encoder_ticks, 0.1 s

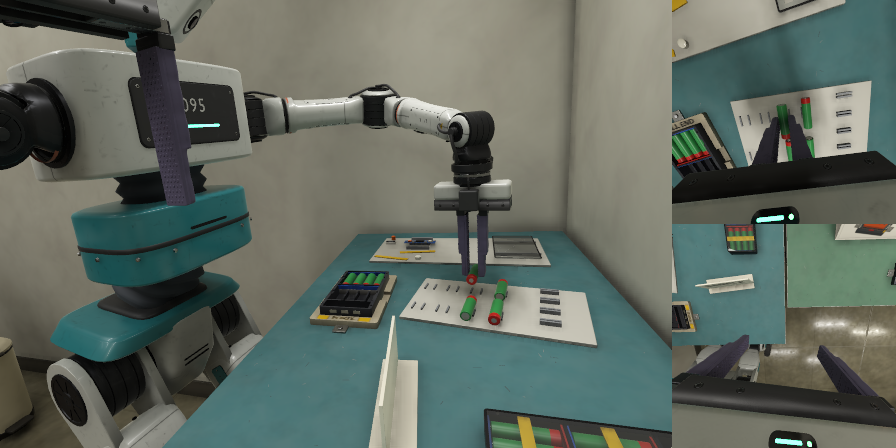R joints -14 131 28 113 -50 83 -145, 372 -309 297, 0 0 -100, 0 -100 0, 128. L joints 91 42 -104 83 -88 77 -50, 530 259 55, 0 0 -100, 100 -1 0, 17. Torso joints 317. Base. Camera 633 -452 329, -47 85 -23, 88 46 -10
1885,3535,2369,3328,1475,2992,403,128,3082,2525,867,2990,1047,2922,1479,17,317,0,0,2048

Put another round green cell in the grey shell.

1885,3535,2369,3329,1475,2992,403,128,3112,2564,874,3116,1047,2948,1583,12,317,0,0,2048
